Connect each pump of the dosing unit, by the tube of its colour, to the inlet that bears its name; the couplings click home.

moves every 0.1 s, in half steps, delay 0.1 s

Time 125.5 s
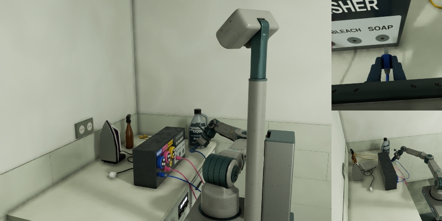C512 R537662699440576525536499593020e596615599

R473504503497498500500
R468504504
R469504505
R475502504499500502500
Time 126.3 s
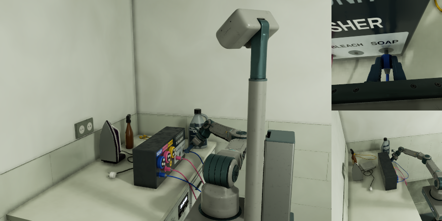C512 R529663700439576522535501593020e589616603

R489498505502500501500
hold
R492498504502500501500
R493498503
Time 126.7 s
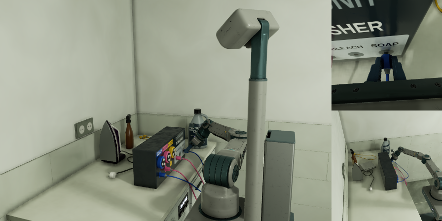C512 R528663700440577522535501594020e589616603

hold
R487500505
R476504510502500504500
R469506512
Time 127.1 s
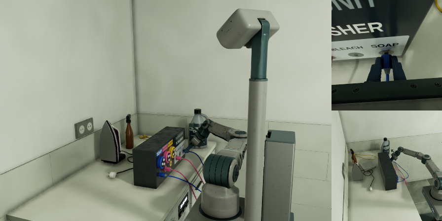C512 R527663701440577522535501594020e588616603

R467506511504500505500
R467506511
hold
R467506511
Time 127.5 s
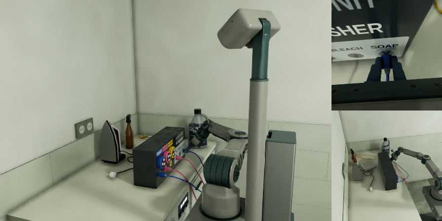C512 R527663701439576522535501594020e587617604

hold
hold
hold
R479504505500500503500
R490502503500500500500
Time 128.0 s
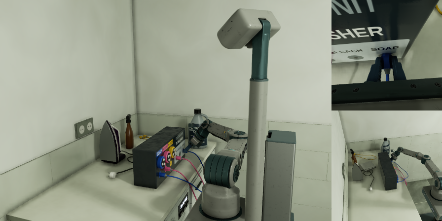C512 R526663701439576523535500594020e587617604

R497500500
R500498497500500500500
R500498497
R501498498
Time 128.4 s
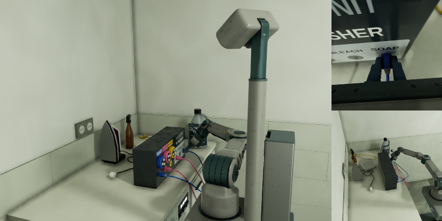C512 R526663701440576522535500594020e587616604

R500498497
R501498498
R501498498500500500500
hold
hold
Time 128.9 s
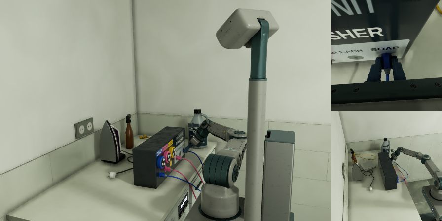C512 R526663701439576522535500594020e587616604

R501498498500500500516
R500498500
hold
hold
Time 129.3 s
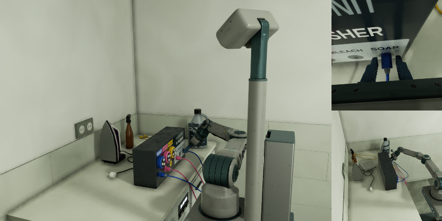C512 R526663701440576523536500593036e588616603

R503494495
R510484493
R522466486502502501500
R529448484502506501500
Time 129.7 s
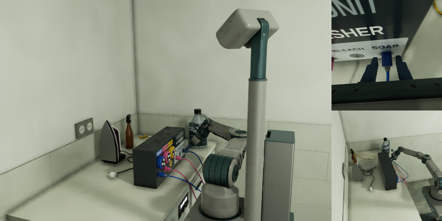C512 R528661700440576523536500593036e589615603

R525426479502514501500
R512410477500520503500
R497400473500528503500
R487394473500534503500e534418463
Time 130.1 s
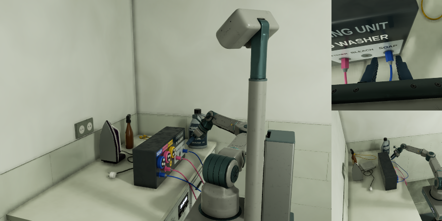C512 R532646696442575530546500589036e598607598

R483392473502538504500
R481392474502538504500
R485400477500534503500
R485412480500530503500
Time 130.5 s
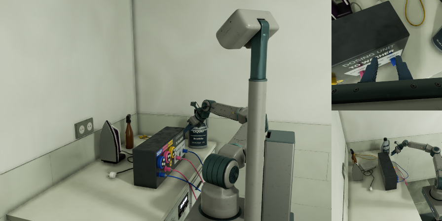C512 R529624691450574546567500574036e603588590

R490436486502524501500
R495460489502516501500
R496482495
R500494500
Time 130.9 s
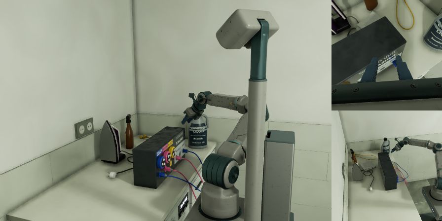C512 R527613689457573553577499564036e601574584

hold
R500500500
hold
R497500498
R486498495500498500500
R465496487498496499500
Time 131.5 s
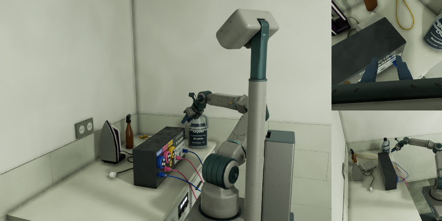C512 R527612689457573553578500563036e601573584

R437492477500494497500
R412490464498490496500e460468508
R392490452498488496500e448458507
R371488437498486496500e437450506
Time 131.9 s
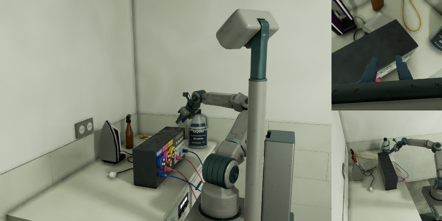C512 R516611685456574551575499566036e596570585

R355490421496482495500e426444501
R344492401496480492500e415438496
R343496383496482492500e409434487
R341498364496482492500e401430476
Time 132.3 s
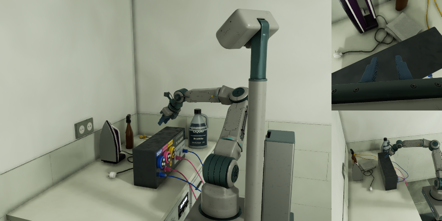C512 R488608670453577544567498574036e582559586

R347502349496482492500e398428464
R358506334497482490500e396428450
R373508323497484490500e399428435
R392510317497486490500e404432421
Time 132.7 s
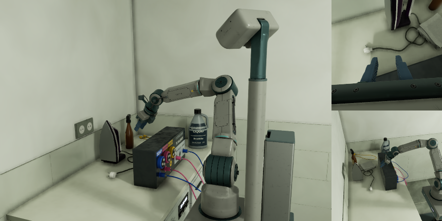C512 R457609641453580537557496582036e561544579

R410512313499488492500e413436408
R431514315500490493500e424442396
R450512319500492493500e438446387
R468510327501494496500e453454383
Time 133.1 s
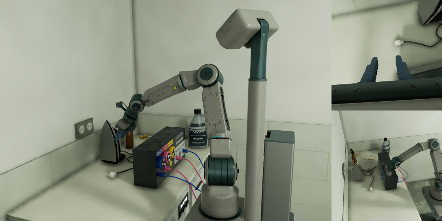C512 R439610609455583533550493586036e543531561

R484508336501496498500e471462379
R499506347502500501500e487470377
R510504359503502502500e502476381
R518502375504502505500e514482387
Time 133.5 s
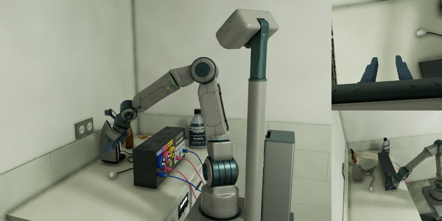C512 R433612571455583533548491587036e536523536

R525498390501502508500
R528496402500502510500
R530494413500502510500e541500419
R531494426499502509500
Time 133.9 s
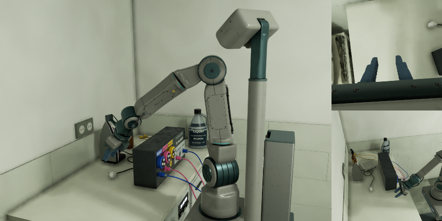C512 R437611547451580535550492586036e541520514

R529494439499502509500
R527494453499504509500
R520496458499502509500e536506464
R518496468497502508500
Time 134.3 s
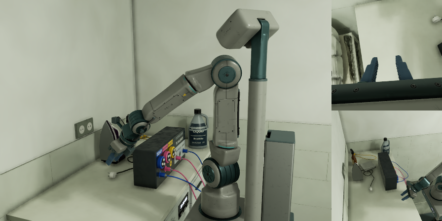C512 R443610534446576536552496586036e550521500

R513496478
R508498489498500503500
hold
R500500500500500500500
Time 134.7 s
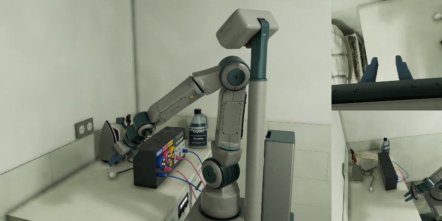C512 R446609529444575535552499585036e555522497

hold
R500500500
hold
E496501
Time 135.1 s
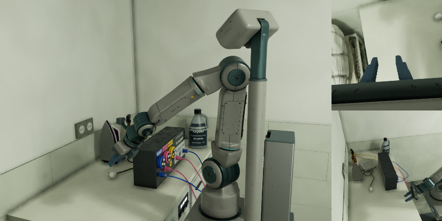C512 R446609529443575535552499585036e555522496

E479506
E451513
E417522
E385530
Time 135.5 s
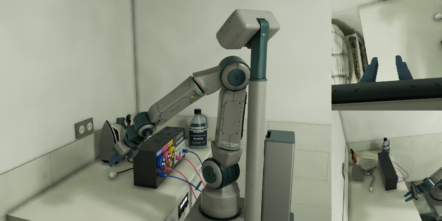C512 R446609529443575535552499585036e555522496

E359537
E343541
E338542
E345541
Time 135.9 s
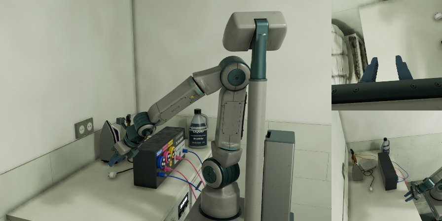C512 R446609529443575535552499585036e555522496

E361537
E388530
E422521
hold
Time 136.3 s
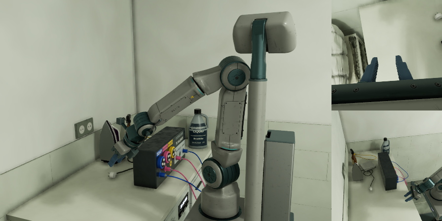C512 R446609529443575535552499585036e555522496

hold
hold
hold
hold
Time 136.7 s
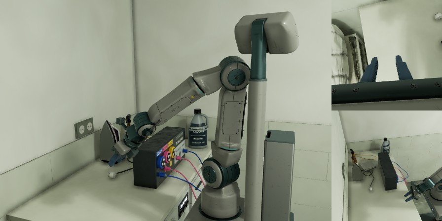C512 R446609529443575535552499585036e555522496

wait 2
E504499
E519496
E545491
E575485
E606480
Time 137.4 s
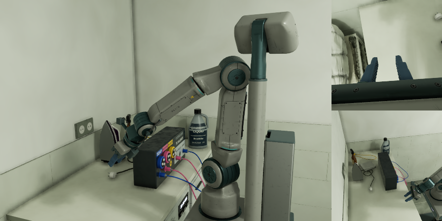C512 R446609529443575535552499585036e555522496

E633475
E654471
E669468
E677466
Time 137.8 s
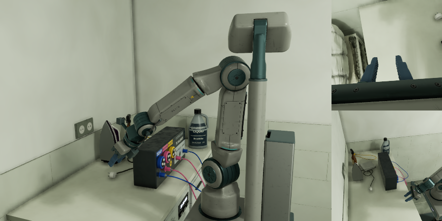C512 R446609529443575535552499585036e555522496

E678466
E671468
E657470
E636474
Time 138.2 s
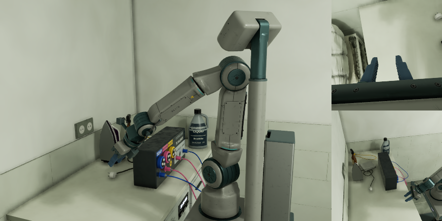C512 R446609529443575535552499585036e555522496

E610479
E579485
hold
hold
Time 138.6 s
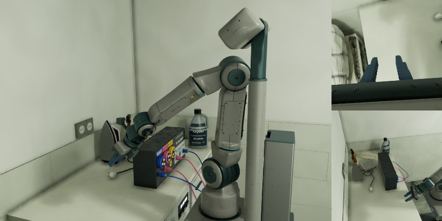C512 R446609529443575535552499585036e555522496

hold
hold
hold
hold
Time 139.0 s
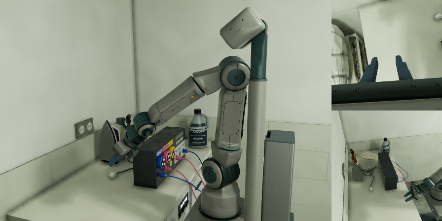C512 R446609529443575535552499585036e555522496

hold
B499500499
B495500493
B488500482
B479501468
R503498501 B471501455
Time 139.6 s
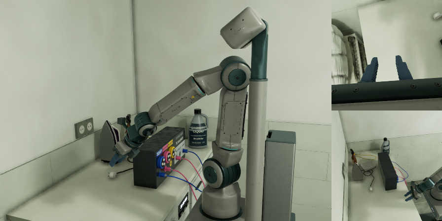C512 R447610529444575536553499585036e556522496

B463502444
R503500501 B457503436
R503500501 B452503427
B448504423
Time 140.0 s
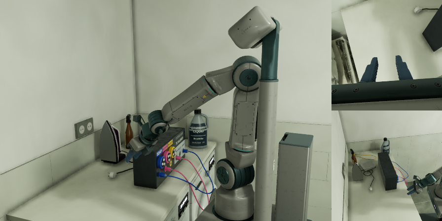C512 R464609541450575544566499576036e567522491

R500500500500502500500 B445504419
B444505416
B444505417
B445504419
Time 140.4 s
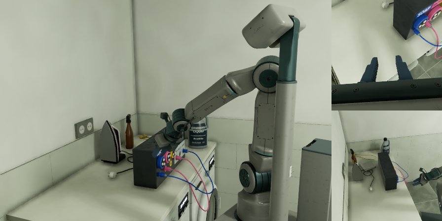C512 R489609551460575553579500561036e581522480

B448504425
B453503431
B458503438
B465502449
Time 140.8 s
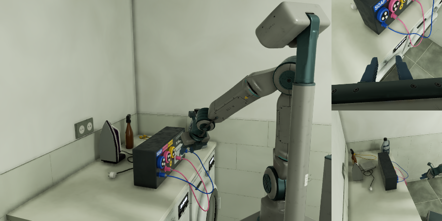C512 R519609556473575561591500541036e592522467

B472502459
R498500499 B480501472
B488501484
R496500498500498500500 B497501493
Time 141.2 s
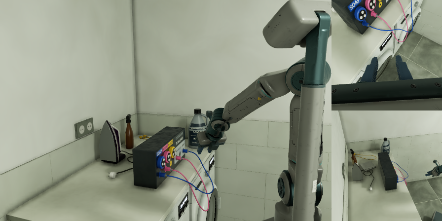C512 R539609555482575564596500527036e598522458

R497500501 B503501489
B508501478
B512500463
R503500503 B516500451
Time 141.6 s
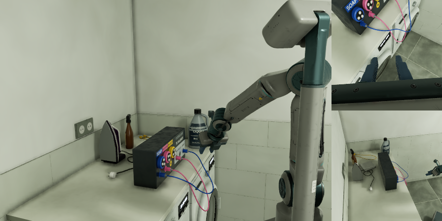C512 R540609556482575564596500527036e598522459

B519500440
B521499432
B524499423
R502500500500502500500 B526498416
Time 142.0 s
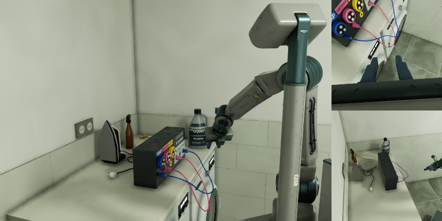C512 R551609571491575566599500514036e595522468

B528498412
B529498407
B529497408
B529497408
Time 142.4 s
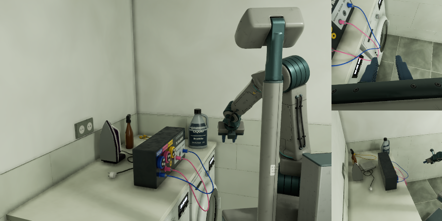C512 R575609594508575566599499489036e592522482

B528497412
B527498420
B524498427
B521498435
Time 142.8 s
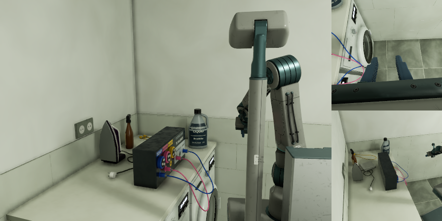C512 R600609609522575563595499468036e594522497

B518498444
R499500498 B515499456
R497500499 B511499470
B507499482
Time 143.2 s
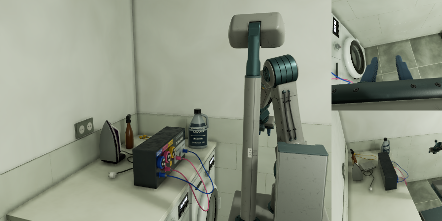C512 R624609617533575558587500451036e597522507

R497498499
R498498501500498500500 B506499500
B514499502
R501502502 B524499501
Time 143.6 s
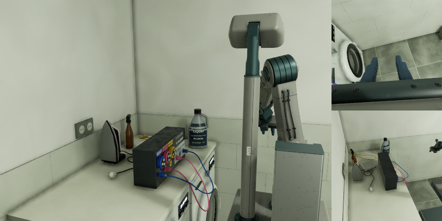C512 R628609618535575557586499448036e598522509

B534499501
B542499501
B550499501
B556500501
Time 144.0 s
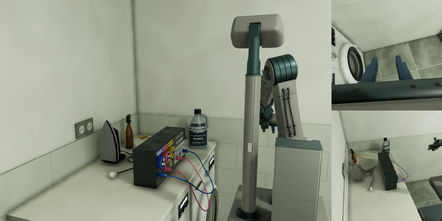C512 R633609630535574557586500448036e602522521

B563500501
B568500501
B572500499
B574500499
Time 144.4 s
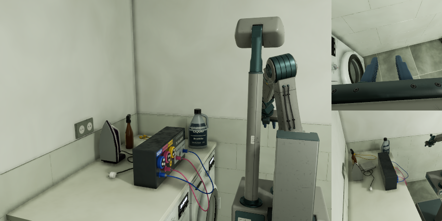C512 R642609653535575557586500448036e611522544

B576500499
B576500499
B575500499
B572499498
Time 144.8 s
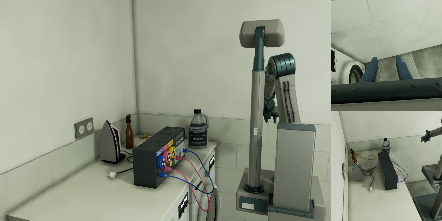C512 R654609681535575557586500448036e622522572

B569499498
B565500499
B559500502
B552500501
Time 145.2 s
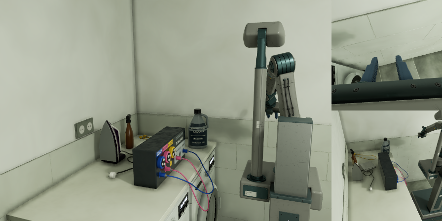C512 R665610707535575556585500448036e633522598

B544500499
B536500500
B528500500
B519500500
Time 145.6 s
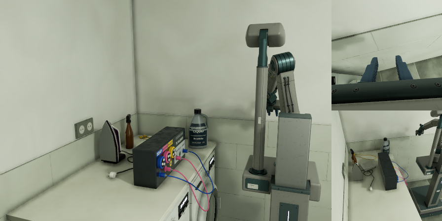C512 R672610725535575556585499448036e640522616

hold
B503500503
B503500509
B508500519
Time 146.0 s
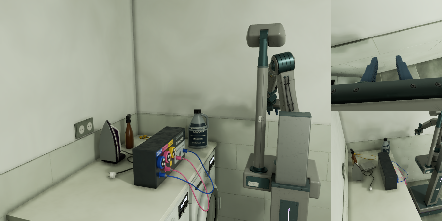C512 R673610729535575557585500448036e642522620

B513500530
R498500501 B517500541
B520501550
B523501559
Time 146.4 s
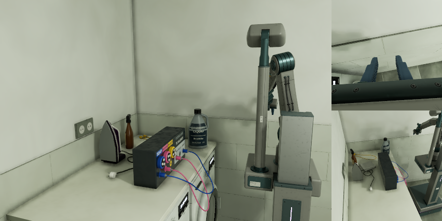C512 R666609734531575559589500454036e643522623

B526501566
B528502573
B530502580
R498500500 B532503586
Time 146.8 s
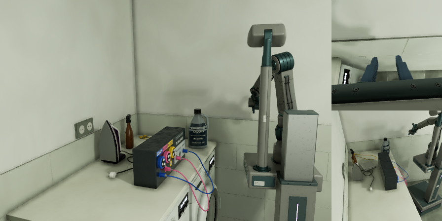C512 R648609744520575563595500470036e644522630

B534503588
B535503590
B536503590
B536504591
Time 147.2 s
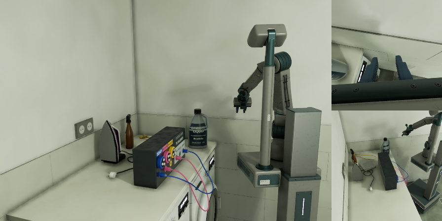C512 R621609751505575566600500493036e644522640

B535504591
B534504587
B533503582
B532503578
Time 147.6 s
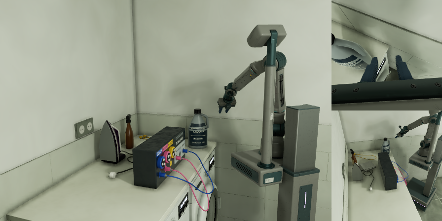C512 R591609752488575566598499518036e641522650

B530503573
B527503567
B524502559
B521502550
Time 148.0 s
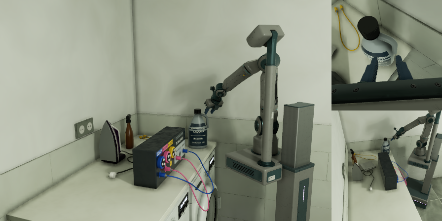C512 R567610747475575562592499539036e637522658

R502500501 B518502543
B515501535
B511501526
B506501516
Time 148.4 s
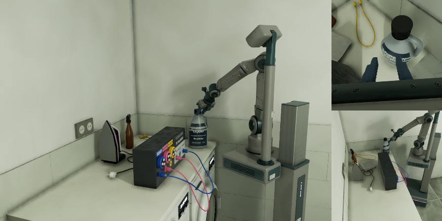C512 R553610742468575558587499549036e633522662

R503498502 B502501509
hold
B501501504
B502501506
